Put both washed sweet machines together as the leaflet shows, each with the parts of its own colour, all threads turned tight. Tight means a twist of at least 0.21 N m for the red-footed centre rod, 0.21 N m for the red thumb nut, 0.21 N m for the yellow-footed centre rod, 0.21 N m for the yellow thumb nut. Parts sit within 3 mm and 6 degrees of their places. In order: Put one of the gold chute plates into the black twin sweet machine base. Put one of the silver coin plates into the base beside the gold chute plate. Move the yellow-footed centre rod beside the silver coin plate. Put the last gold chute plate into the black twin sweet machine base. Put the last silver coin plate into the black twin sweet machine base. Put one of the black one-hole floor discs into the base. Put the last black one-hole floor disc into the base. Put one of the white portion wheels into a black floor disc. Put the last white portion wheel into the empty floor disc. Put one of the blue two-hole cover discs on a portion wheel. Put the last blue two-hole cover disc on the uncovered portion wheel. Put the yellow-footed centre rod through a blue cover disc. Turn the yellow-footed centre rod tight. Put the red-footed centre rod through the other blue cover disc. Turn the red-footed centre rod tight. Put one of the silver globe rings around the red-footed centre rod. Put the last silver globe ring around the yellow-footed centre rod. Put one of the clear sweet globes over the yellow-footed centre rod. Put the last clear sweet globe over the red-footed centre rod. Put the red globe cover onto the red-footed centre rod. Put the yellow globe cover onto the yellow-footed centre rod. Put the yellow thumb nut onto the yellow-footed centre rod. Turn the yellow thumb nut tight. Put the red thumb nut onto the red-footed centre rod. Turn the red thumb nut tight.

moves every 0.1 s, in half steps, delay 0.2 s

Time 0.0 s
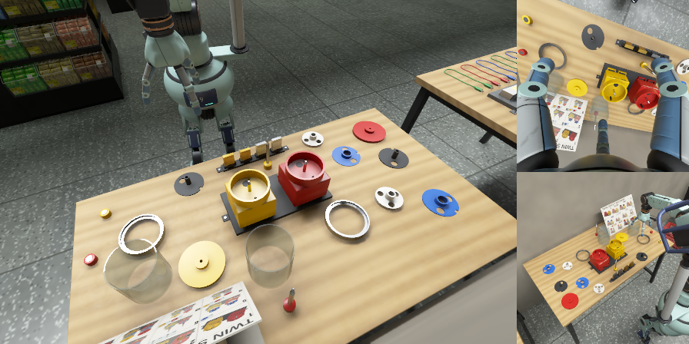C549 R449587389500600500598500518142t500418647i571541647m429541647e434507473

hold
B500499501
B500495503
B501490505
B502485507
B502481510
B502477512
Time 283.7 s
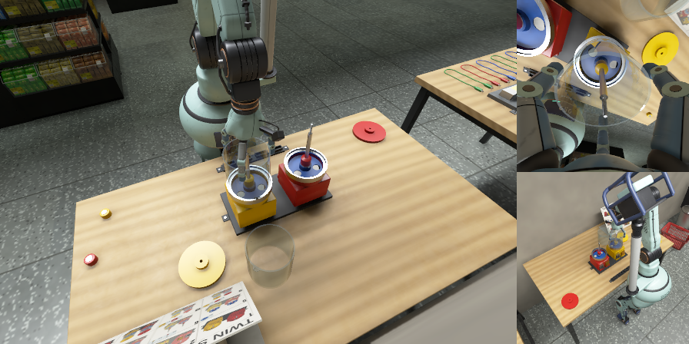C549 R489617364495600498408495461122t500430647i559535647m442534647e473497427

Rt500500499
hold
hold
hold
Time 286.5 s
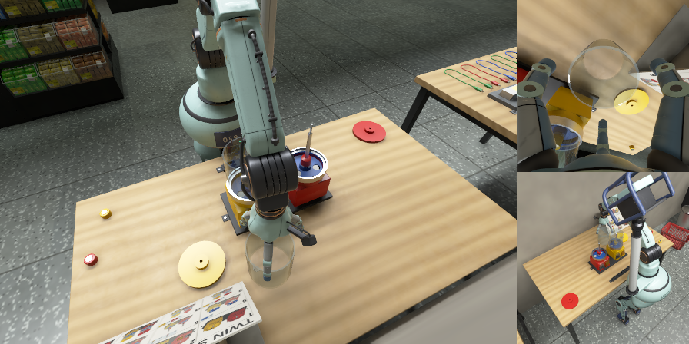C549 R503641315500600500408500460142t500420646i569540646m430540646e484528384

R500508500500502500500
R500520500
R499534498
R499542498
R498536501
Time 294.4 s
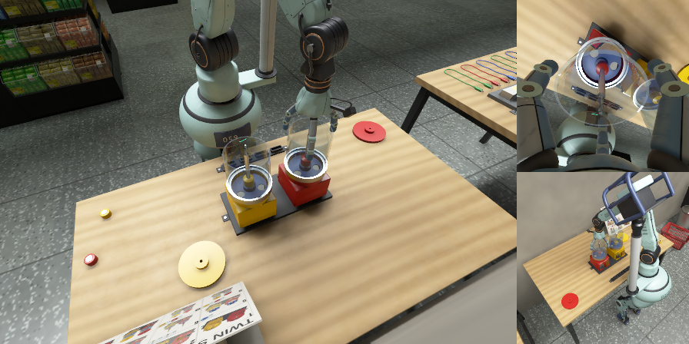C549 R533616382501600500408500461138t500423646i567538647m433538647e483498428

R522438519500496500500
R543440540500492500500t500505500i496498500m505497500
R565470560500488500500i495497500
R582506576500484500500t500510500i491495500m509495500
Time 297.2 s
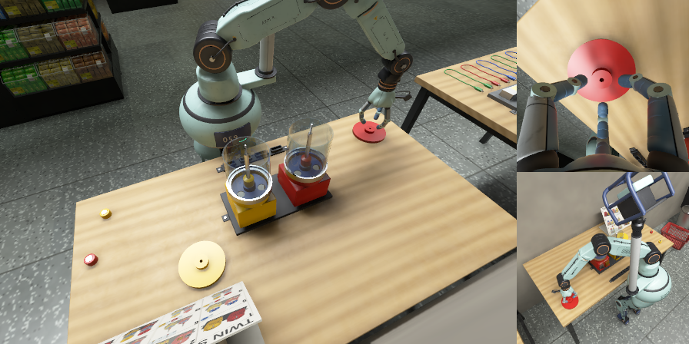C549 R613664456500600499440499420052t500466647i530517646m470517647e547545450

hold
R500508500
R501518502500498500500
R502532501
R503538503
R501534502
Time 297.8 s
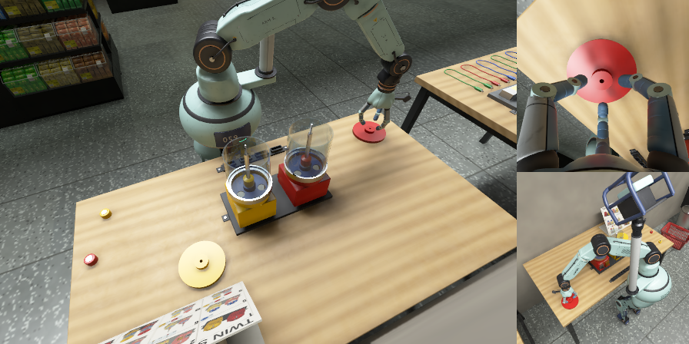C549 R613666456500600499440499420053t500466647i530517646m470517647e548546450

R500522500
R500512500
hold
hold
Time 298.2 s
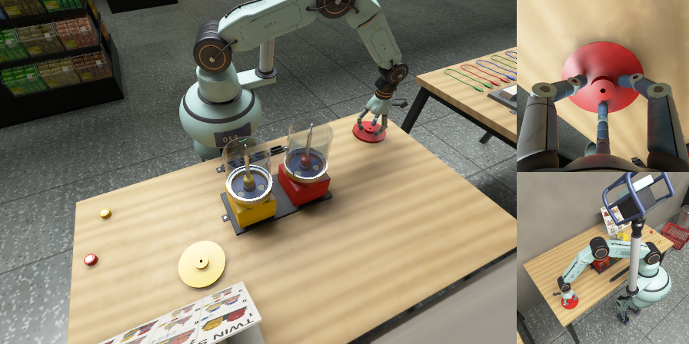C549 R613672456500600499441499420053t500466647i530517646m470517647e550551451

Rt500506500i495497500m505497500
Rt500512500i490494500m510494500
Ri490494500m510494500
Rt500504499i495497499m506496498
Rt500508496i488493495m512493494
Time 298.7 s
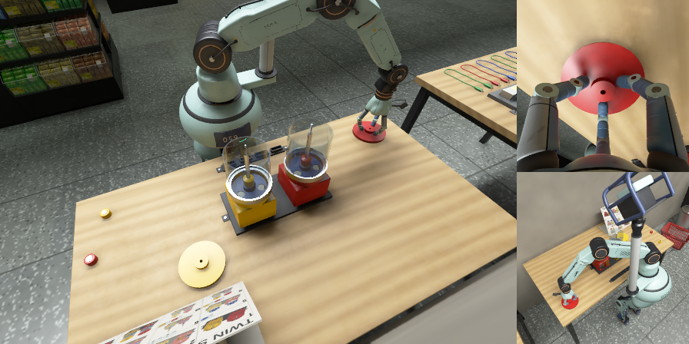C549 R614673457501600499441499420043t500471647i526515646m474515647e550551451

Rt500515493i481490490m519489490
Rt500516493i480489490m520489490
hold
Rt500514494i482490491
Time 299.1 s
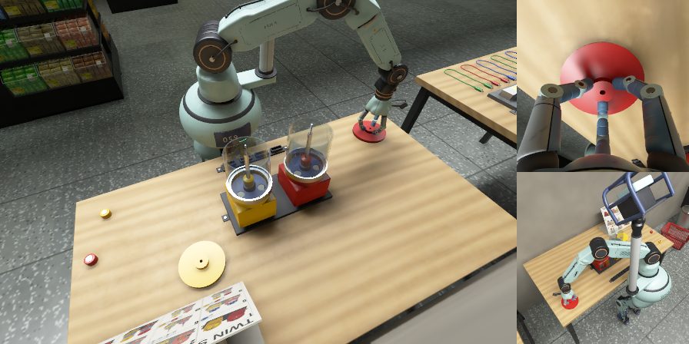C549 R614673457501600499441499420032t500476646i521512646m479512646e550551451

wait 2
R500488500
R498472499
R491448492
R483430484
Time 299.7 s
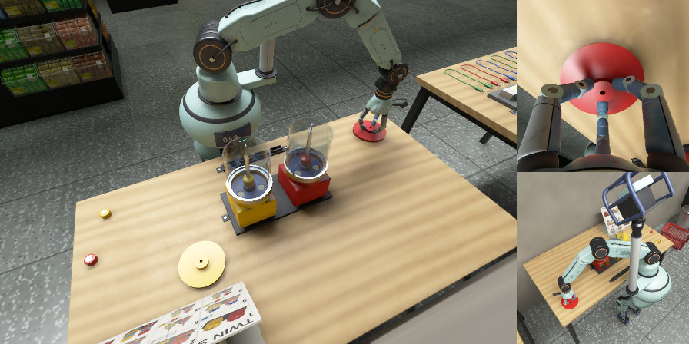C549 R614672456501600499441500420032t500476646i521512646m479512646e550551451

R469414471
R455408461
R449412452
R443416448
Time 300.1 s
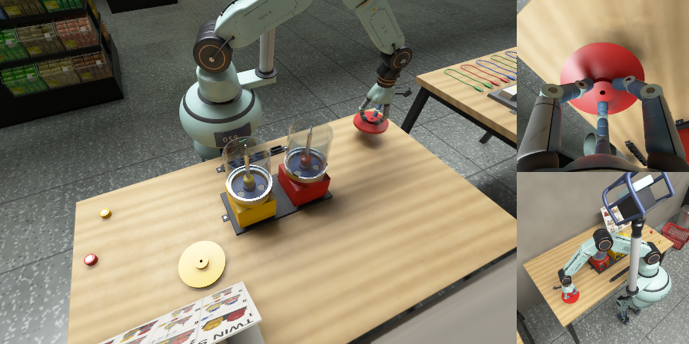C549 R610658453501600499441500420032t500476646i521512646m479512646e544538448

R440420444501500502500
R437424441
R435426440
R435428440
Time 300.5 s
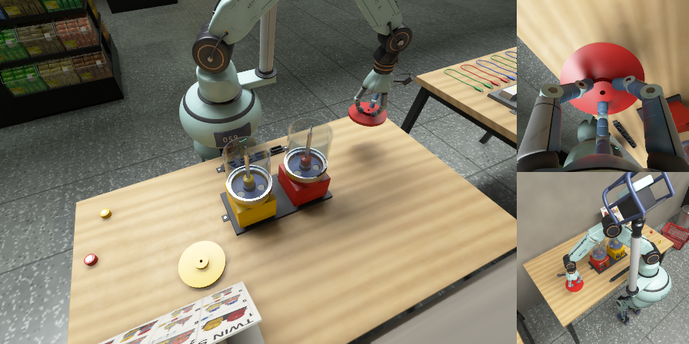C549 R596637440501600499441500420032t500476646i521512646m479512646e530521442

R432430438
R432434436
R431434434
R431434434
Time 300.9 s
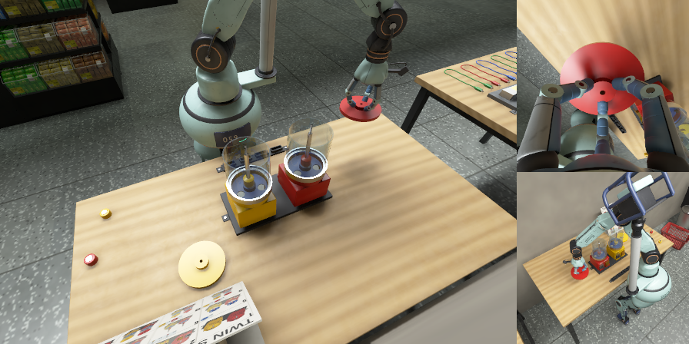C549 R581622427501600499441500420032t500476646i521512646m479512646e514509437

R432436436
R429436435
R427438434501500502500
R428442431
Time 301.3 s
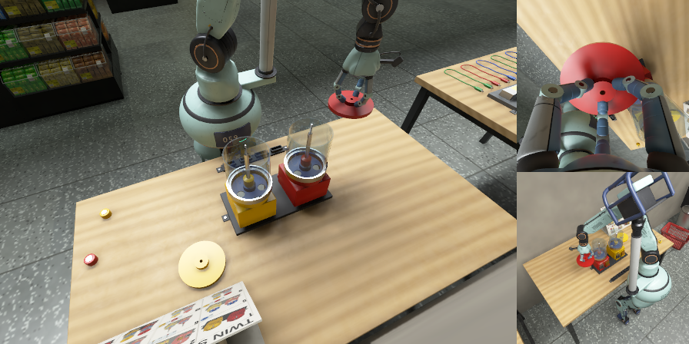C549 R566608413501600499441500420032t500476646i521512646m479512646e497501435

R426446430
R426452430
R423462427
R423476427
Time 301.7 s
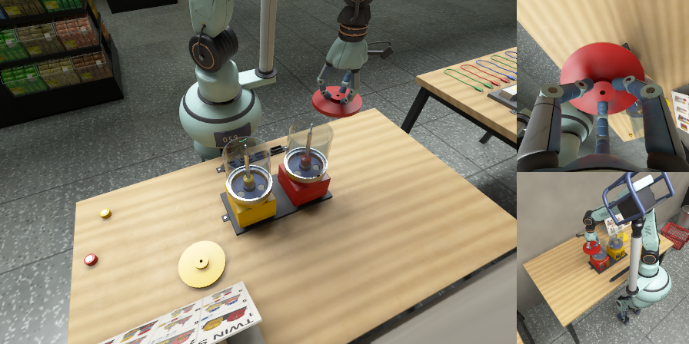C549 R552597400501600500441501420032t500476646i521512646m479512646e482496436

R434506438
R453534453
R474540474
R491528490
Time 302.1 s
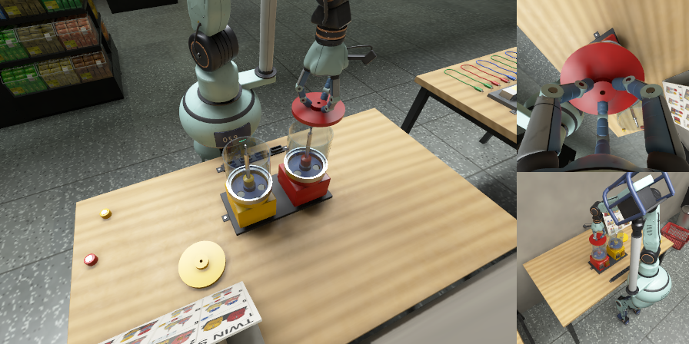C549 R535594384501600500440501420032t500476646i521512646m479512646e475494437

R499514496
R500506500
hold
hold
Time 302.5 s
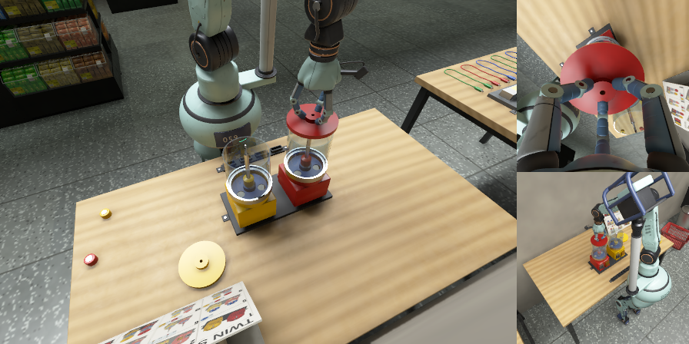C549 R533599382500600500441500420032t500476646i521512646m479512646e477495435

hold
R500506500
R499512498498502501500
R501514498
R502512499
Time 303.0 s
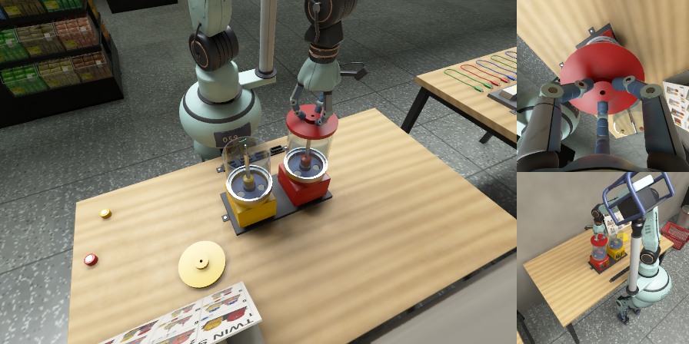C549 R533600382500600499440500420032t500476646i521512646m479512646e477495435

R500512500
R500514500
R500516500
R500516500
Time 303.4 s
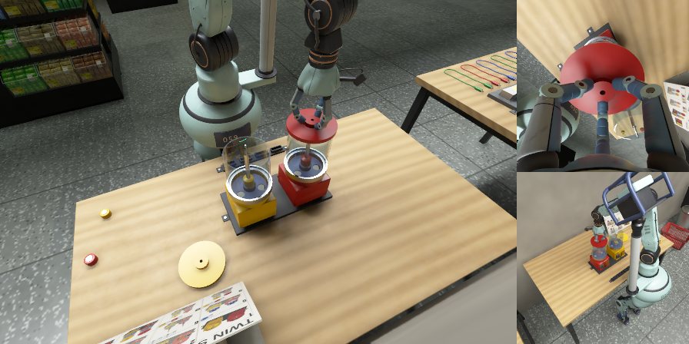C549 R533603382500600499440499420032t500476646i521512646m479512646e478496434

R500516500
R500516500
R498514501
R500510500
